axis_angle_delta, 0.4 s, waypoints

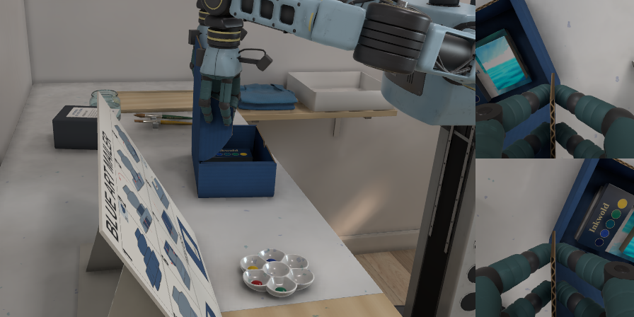R 540 -103 175, 3 0 -100, -40 92 -1, 0, tips 19 -7 130, 19 5 130, -19 6 130, -19 -6 131. L 542 140 175, 2 0 -100, 40 92 1, 0, tips 18 4 130, 19 -8 131, -19 -7 130, -19 5 130. Base. Camera 657 1097 486, -15 -91 -38, -99 14 5

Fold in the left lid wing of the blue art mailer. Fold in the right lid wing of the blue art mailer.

right position: -0.2 1.7 -1.4; rotation: 0.14 -0.51 -0.85 30.4; gripper: 0.0; thumb: 0.0 2.8 -2.0; index: 0.0 -4.0 -3.7; middle: 0.0 -3.9 -3.7; ring: 0.0 4.2 -3.8
left position: -0.2 -1.6 -1.4; rotation: -0.15 -0.52 0.84 30.3; thumb: 0.0 -3.0 -2.2; index: 0.0 4.2 -3.8; middle: 0.0 4.1 -3.7; ring: 0.0 -3.9 -3.6
base: 0.0 0.0 0.0
